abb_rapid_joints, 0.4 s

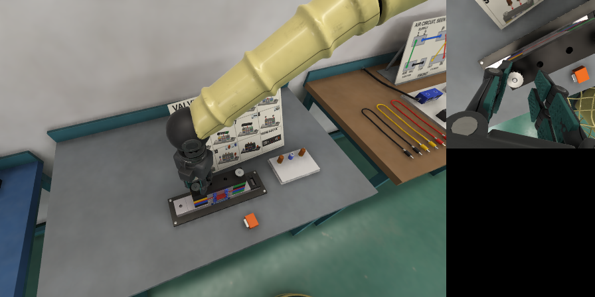R joints 133 30 30 108 -57 -51 127, 719 -204 1012, 1 0 -100, -99 -15 -1, 37. Torso joints 686. Base. Camera 527 -21 1544, 30 -49 -82, -85 -53 2
MoveAbsJ [133.4,29.8,29.8,108.1,-57.3,-51.1,127.5], vmax, fine, tool0;
g_MoveTo 36.9;
Set_torso [686.2];
Set_base [0.0,0.0,0.0];

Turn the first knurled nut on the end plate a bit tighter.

MoveAbsJ [134.5,39.8,32.7,112.5,-64.9,-57.4,89.7], vmax, fine, tool0;
g_MoveTo 36.8;
